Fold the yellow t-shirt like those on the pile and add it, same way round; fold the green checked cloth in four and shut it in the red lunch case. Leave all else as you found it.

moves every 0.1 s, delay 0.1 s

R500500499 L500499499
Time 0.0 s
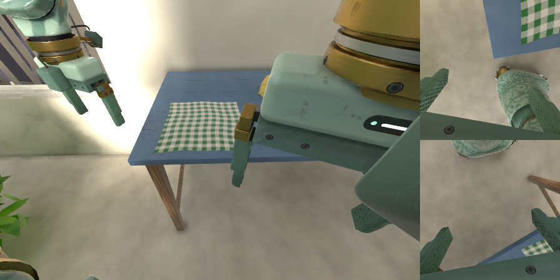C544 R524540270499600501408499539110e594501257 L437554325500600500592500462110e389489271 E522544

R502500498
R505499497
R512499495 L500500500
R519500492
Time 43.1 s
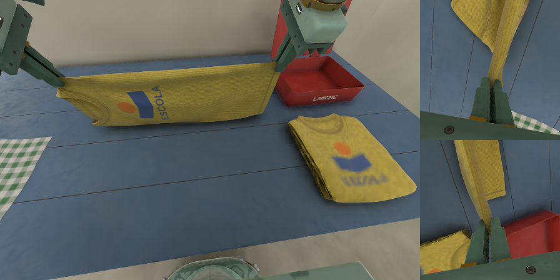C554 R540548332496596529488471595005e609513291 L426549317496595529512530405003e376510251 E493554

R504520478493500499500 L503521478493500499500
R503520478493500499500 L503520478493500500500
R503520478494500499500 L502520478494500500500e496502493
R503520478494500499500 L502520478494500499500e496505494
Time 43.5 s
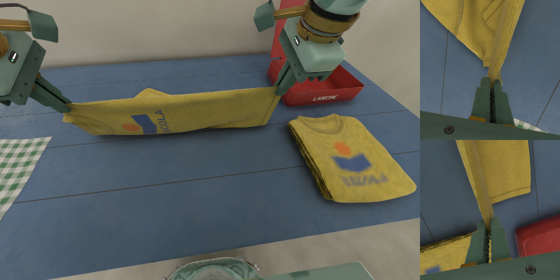C554 R542556324497598521488479597005e611516291 L427556309497598521513522403003e375512250 E493554

R503520478493500499500 L503520477493500499500e496507496
R503520478493500499500 L503521478493500499500e495507495
R504520478494500499500 L503520478494500499500
R503520478496500499500 L502519478495500500500
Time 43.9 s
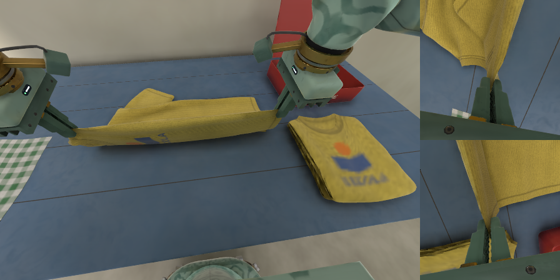C554 R543566313498599511488489599005e614522290 L428566299499599512513512402003e373515247 E493554

R503519478496500499500 L502519478496500500500
R503519478496500499500 L503520479496500500500
R503519478496500500500 L503520479496500499500
R503519479497500500500 L502519479497500499500
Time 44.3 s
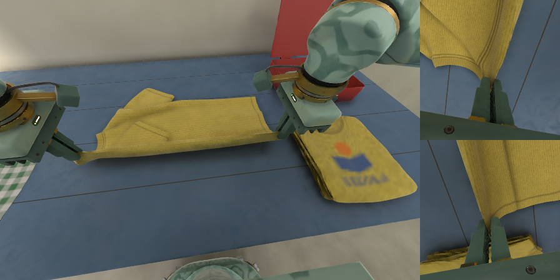C554 R544574304500600506488494599005e616526289 L430575290499600506513506401003e371519245 E493554

R503517480497500500500 L502518479497500500500
R503515482497500499500 L502516481497500500500
R503512486 L502512486497500500500
R501509490498500500500 L501508490
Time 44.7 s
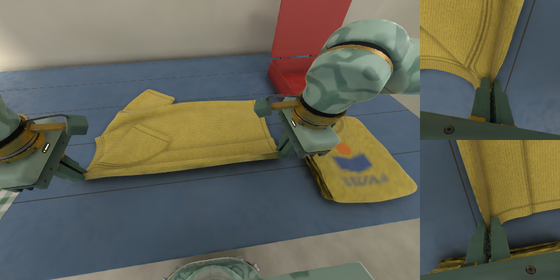C554 R545581297500600502488498599005e617529288 L430582282499600502513502401003e369522243 E493554

R501504494 L501504494
hold
hold
R500500500
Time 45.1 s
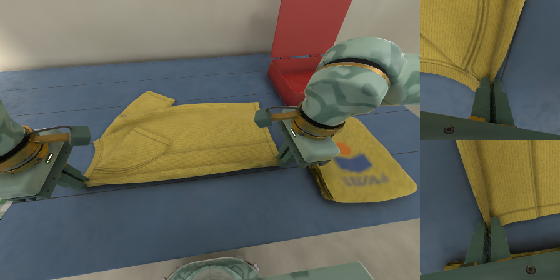C554 R545583294500600500488500599005e617531288 L431584280500600501513501401003e369523242 E493554

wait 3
R500499499500500500517 L500500500500500500519
hold
hold
L500499499
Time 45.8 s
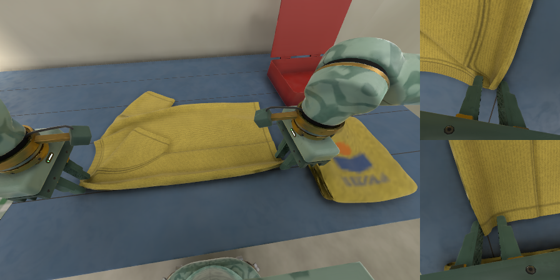C554 R545583294500600500488500599022e617531288 L431584280500600501513501401022e369523242 E493554

R500500500500500500524 L500499499500500500524
hold
hold
hold
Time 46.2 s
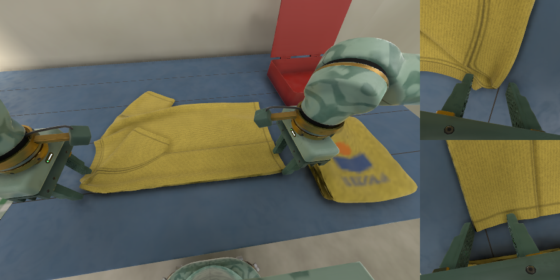C554 R545583294500600500488500599046e617531288 L431584280500600500513501401046e369523242 E493554

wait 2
R501490500 L500491499
R501480500 L500481499
R500472499 L500473500499501500500
R500469501500500499500 L500469502
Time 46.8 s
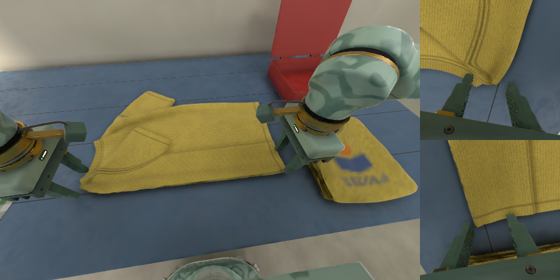C554 R545578294500600500488500599046e617527287 L431579280500600500513501401046e369520242 E493554

R499471510 L500470511
R498475519 L500473521
R496479532 L501478536500500500500
R494483542 L501481547
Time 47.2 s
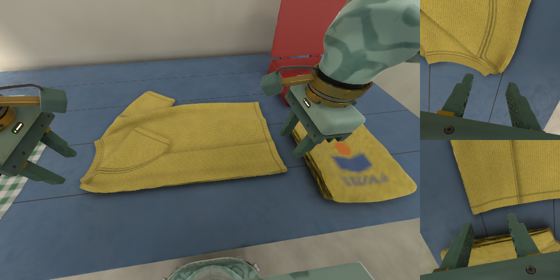C554 R545566300500600500488500599046e615521289 L431567286500600500512500401046e373514246 E493554

R493489545 L502487552
R493493544 L503492551e519491530
R494497542 L503496548e520495530
R495499540 L504499546e519499528
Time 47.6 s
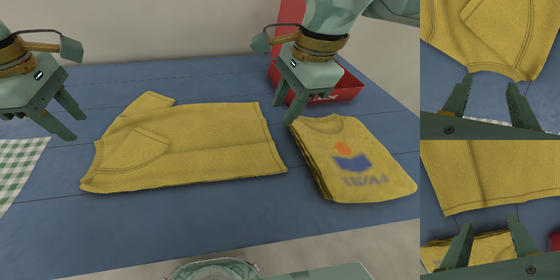C554 R542562319501600499488501599046e608518294 L432562307500600499512499401046e381510259 E493554

R495501540 L504501546e520501528
R494502540501500501500 L504502546e524502528
R494502540 L505502546
R495503539 L505502546
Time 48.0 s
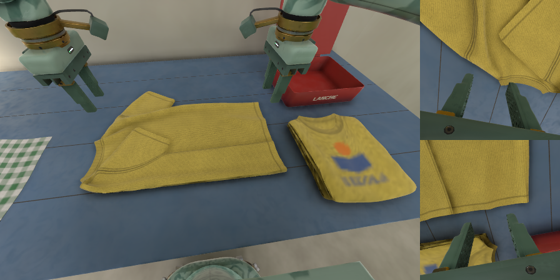C554 R540562336500600499488501599046e600517299 L433563327500600499512499401046e391511272 E493554

R495504536 L505503543
R495504532 L505505539
R496504525 L504505530
R497504518 L503503521501500500500
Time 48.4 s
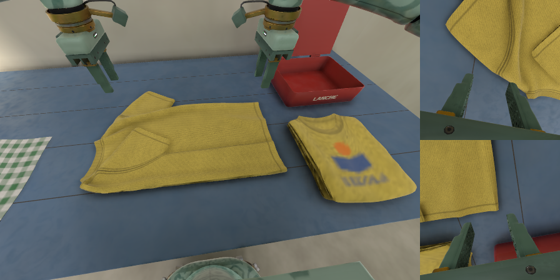C554 R538564350500600500488500599046e591517303 L436564344500600499512499401046e403514282 E493554

R499502509 L502501511
R500500503 L500501504
hold
hold
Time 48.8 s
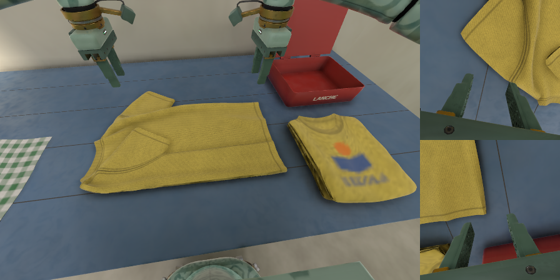C554 R538565354500600500488500599046e589518304 L436565349500600499512499401046e405515284 E493554

R501503495500500500492 L505503504501500500492
R503506490 L510507509
R504512487 L514512514
R504517485 L516517517
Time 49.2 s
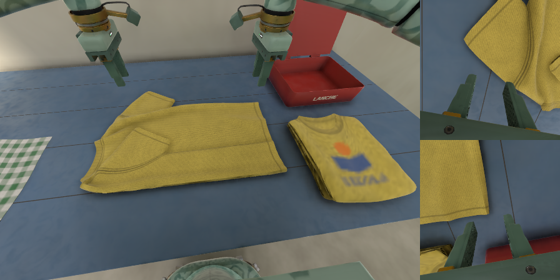C554 R539568351500600500488500599038e592519303 L439568352500600500512500401038e410517287 E493554

R504522485500499500500 L516523517
R504525488 L514527514501500500500
R503527491 L511528510
R502526494 L507527506
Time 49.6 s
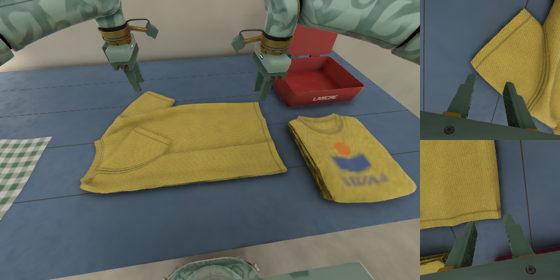C554 R540578346500600500487500599038e597525302 L445579358500600500512500401038e418524291 E493554

R501521497 L504522503
R500516499 L502517501
R500508499 L501509500
hold
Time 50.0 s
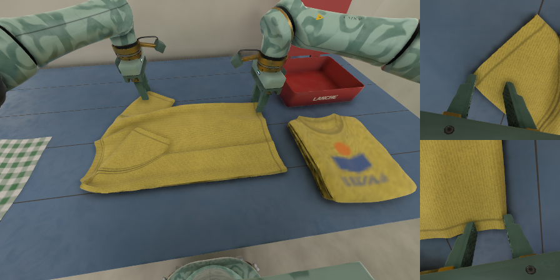C554 R540586346500600500487500599038e598529302 L446587359500600500512500401038e419529292 E493554

hold
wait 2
R500501499 L499501499
R500502499 L500502499
R500503499 L500503499
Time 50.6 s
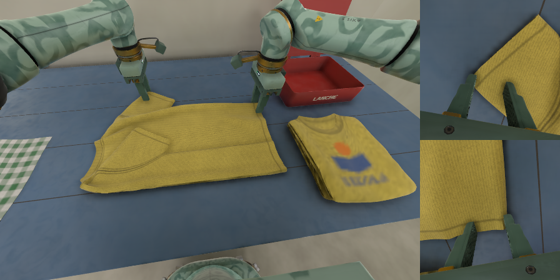C554 R540586346500600500487500599038e598530302 L446587359500600500512500401038e419529292 E493554

R500503500 L500502500
R500503500 L500502500
R500502499500500501490 L501503499500500500490
R500502499 L500503499
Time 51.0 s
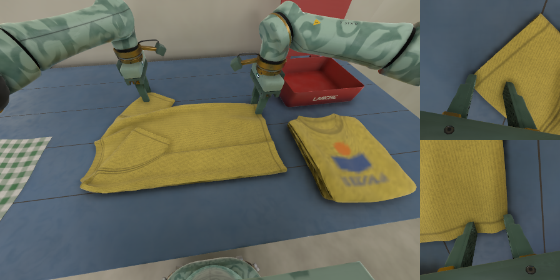C554 R540587346500600500487500599036e598531302 L446588360500600500512500401038e419530292 E493554

R500503500 L500503500
hold
R500503500500500499490 L500503500500499500490
hold
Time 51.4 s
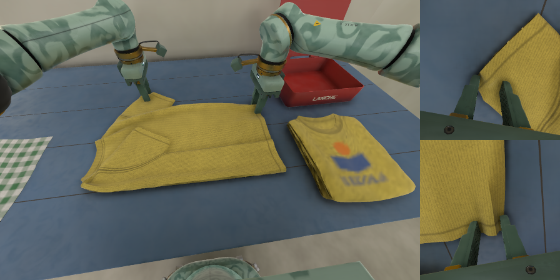C554 R540587346500600500487500599020e598531302 L446588360500600500512500401020e419530293 E493554

R500502500500500500491 L500503500500500500490
hold
R500503501500500500497
hold
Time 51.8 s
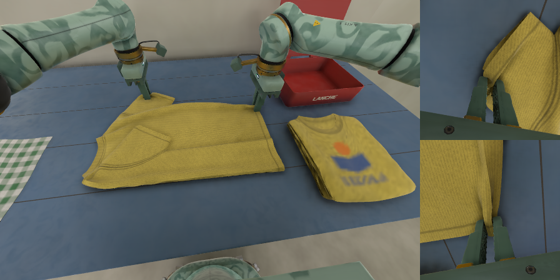C554 R540587346500600500487500599008e598531302 L446588360500600500513500401010e419530293 E493554

L499502500500500500495
L499503500500500500495
R500502500
hold
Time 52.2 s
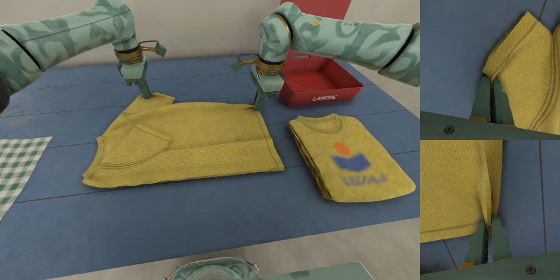C554 R540587346500600500487500599007e598531302 L446588360500600501513501401004e419530293 E493554

hold
hold
R501503500 L500502500
hold
L500503500
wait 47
R500502500 L500499499
R500500500 L500494497
R501496499 L500488495
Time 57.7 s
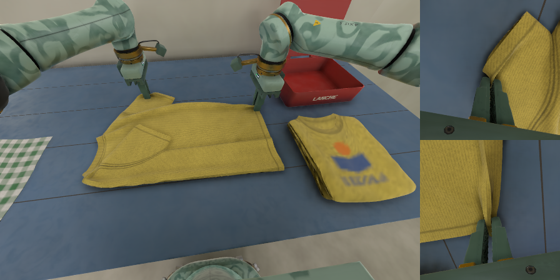C554 R540587345500600500487500599007e598530302 L447587359500600500512500401004e418529292 E493554

R501493498 L500482493
R501491497500501500500 L501478490
R501490496500501500495 L501477488
R500490496 L501478486499500500500
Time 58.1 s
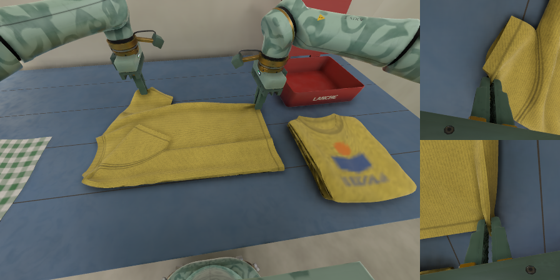C554 R541584344500600500488500599007e599529301 L447579355500600501513501401003e414524290 E493554

R500491496 L501478484
R500492495 L501479483
R500492494 L502480482
R500493494 L502482481
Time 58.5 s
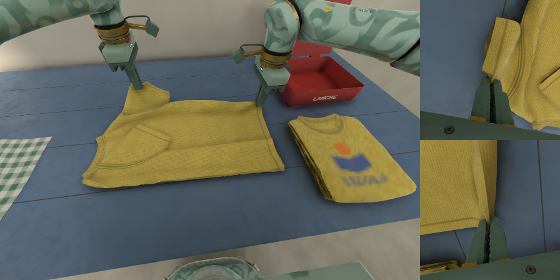C554 R541581343500600500488500599004e599527301 L447571350500600500513500401003e411520288 E493554

R501494494 L502484480
R501495494 L502486478
R501495493 L502487477
R501496493 L502488476
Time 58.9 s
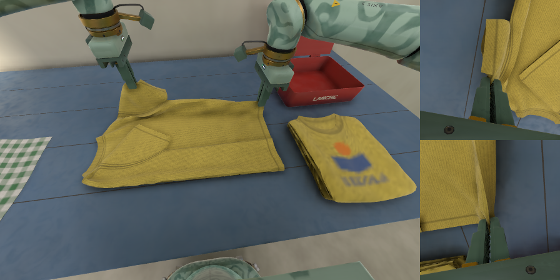C554 R541578340500600500488500599004e601526300 L448564340500600501513500401003e404513282 E493554

R501496492 L502490474
R500497492 L503493474
R500498492 L503495474
R501500492 L503499475e490491489
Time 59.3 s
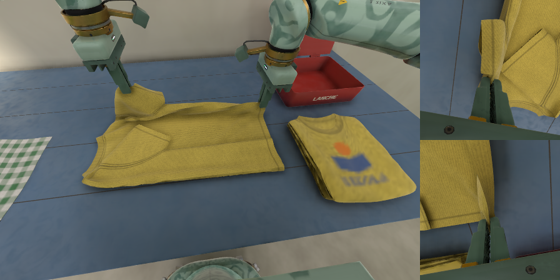C554 R541577337500600500488500599004e602525299 L450561329500600500513500401003e399510278 E493554

R501501492 L502503475e489495489
R501502492 L502507474
R500502492 L502509474
R501503492 L502511476
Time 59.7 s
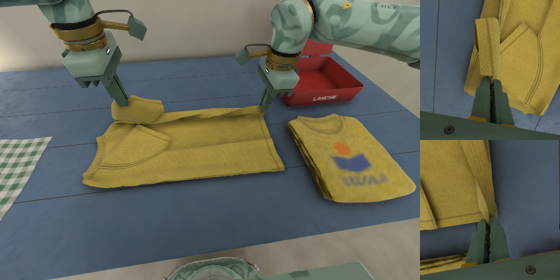C554 R541578335500600500488500599004e604526298 L450563320500600500513500401003e395509274 E493554

R501504492 L502512477
R501504492 L502513478
R501504493 L502513478
R501505494 L502514480
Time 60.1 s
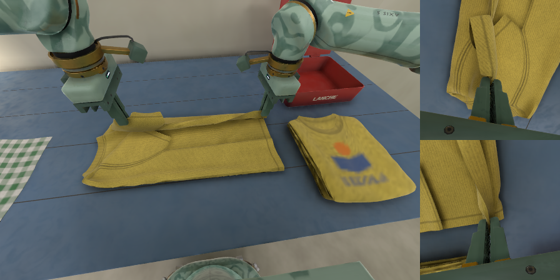C554 R542580331500600500488500599004e606527297 L451569310500600500513500401003e390511271 E493554

R501505494 L502516481
R501505494 L502518482
R500505495 L501518482
R500506495 L501518484
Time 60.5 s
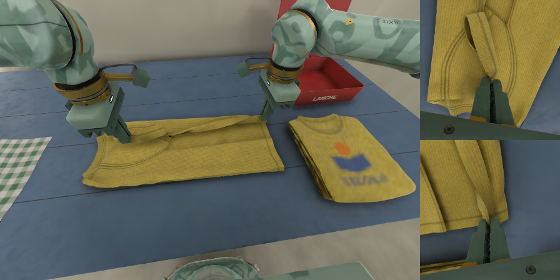C554 R542582329500600500488500599004e607528296 L452576302500600500513500401004e387514270 E493554

R501505496 L501517487
R501504497 L501514490
R500503498 L501510493
L500505496
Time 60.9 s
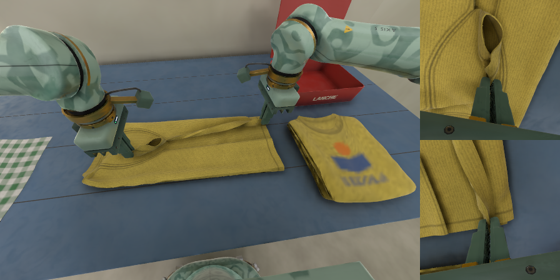C554 R542585328500600500488500599004e607530296 L453583298500600500513500401004e386518270 E493554

R500500499
hold
hold
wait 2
R500500499500500500516 L500500499500500500516
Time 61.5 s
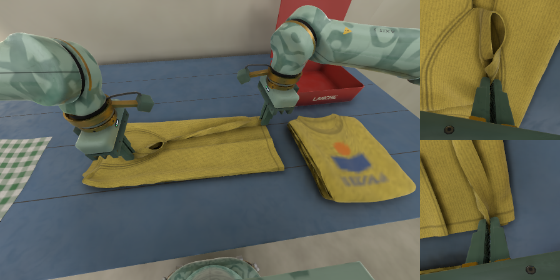C554 R542585328500600500488500599004e607530296 L453583297501600500513500401004e386518269 E493554

hold
hold
hold
R500499500500500500522 L500499500500500500522
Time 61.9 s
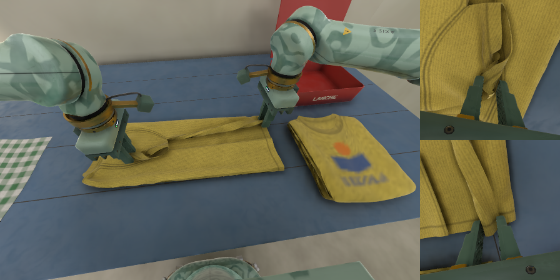C554 R542585328500600500488500599020e607530296 L453583297501600500513500401020e386518269 E493554

hold
hold
hold
hold
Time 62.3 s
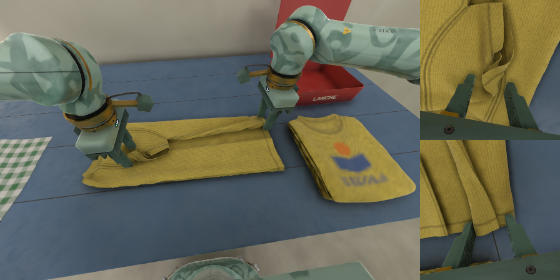C554 R542585328500600500488500599042e607530296 L453583297501600500513500401042e386518269 E493554

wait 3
R501492498 L500493497
R501484496 L500485495
R502473493501499500500 L501474495501500501500
R503465490 L502466496
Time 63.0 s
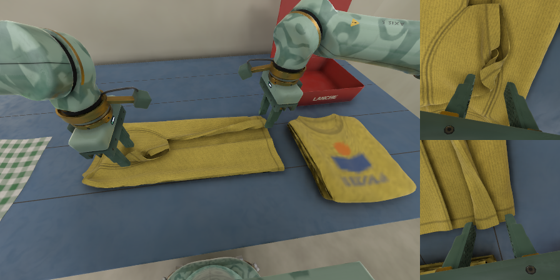C554 R542579326500600500487500599042e608527295 L453577296500600500513500401042e386514268 E493554

R506460487 L504462501
R508462486 L505465507
R507471489 L505474509
R505481492 L504483508
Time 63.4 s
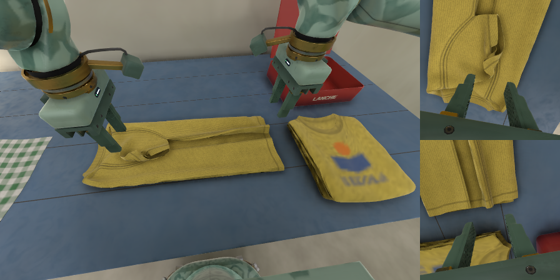C554 R545563322499600501487499599042e610519292 L454563298500600500513500401042e389506267 E493554

R503491495 L502492504
R501497498 L501497501
hold
hold
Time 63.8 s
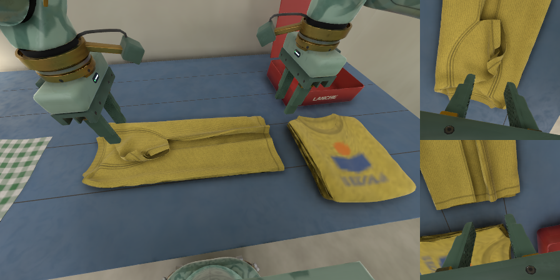C554 R546561320500600500487500599042e611518291 L455561300500600500513500401042e390505267 E493554

hold
hold
B500496500
B500484501
B500470502
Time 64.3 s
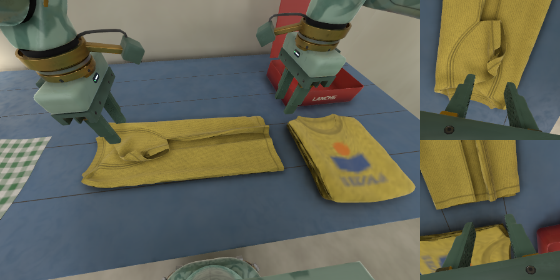C554 R546561320500600500487500599042e612518291 L455561300500600500513500401042e391505267 E493554

R504500500500500500500 B499461503
B499461502
B499471502
B500485501
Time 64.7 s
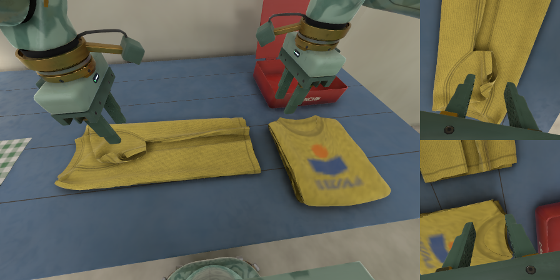C554 R546561321500600500487500599042e609518291 L455561299500600500513500401042e388505267 E493554

hold
hold
hold
hold
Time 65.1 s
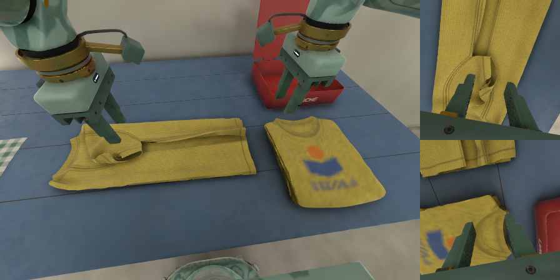C554 R546561320500600500487500599042e611518291 L455561300500600500513500401042e390505267 E493554

hold
hold
hold
hold
R499499497500503500500 L501499502500503500500
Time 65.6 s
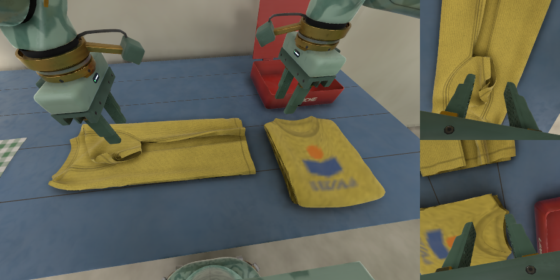C554 R546561320500600500487500599042e611518291 L455561300500600500513500401042e390505267 E493554

R498499495500506500500 L502499506500506500500
R497500492500509500500 L504500510500509500500
R496500490501512501500 L506500512500512499500
R495500488501514501500 L507499514499514499500
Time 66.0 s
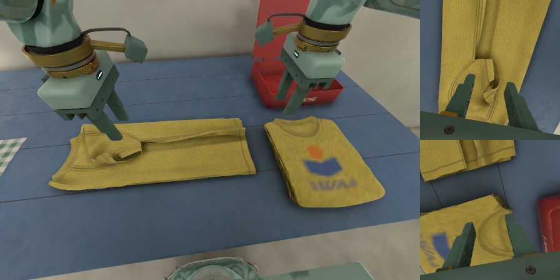C554 R545561318500600500497500600042e611518291 L456561303500600500502500400042e392506270 E493554

R495500488501515501500 L507499515499515499500
R494500488500516501500 L509500515500516499500
R494500487500516501500 L510500514500516499500
R494500487500516500500 L510499514500516499500
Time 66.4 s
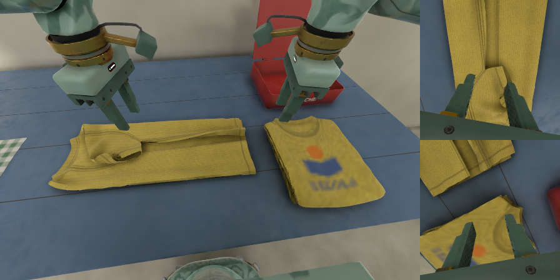C554 R542561313499600502520499598042e611520292 L460561309501600499480499402042e396509275 E493554

R494500488501516500500 L510500513500516500500
R494500489501517501500 L511500513500517500500
R494501489500517501500 L512500512500516499500
R494501489500516501500 L513500512500516499500
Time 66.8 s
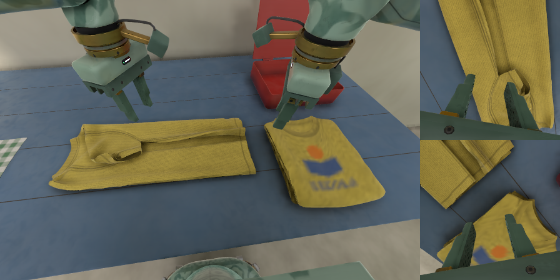C554 R540562309498600503543498590042e610521293 L464561315501600497457498410042e402512281 E493554

R494501490500516501500 L513500512500516499500
R494501490501516501500 L514500511500516499500
R494501490501516501500 L514500510500516499500
R494501490501516501500 L515500509500516499500
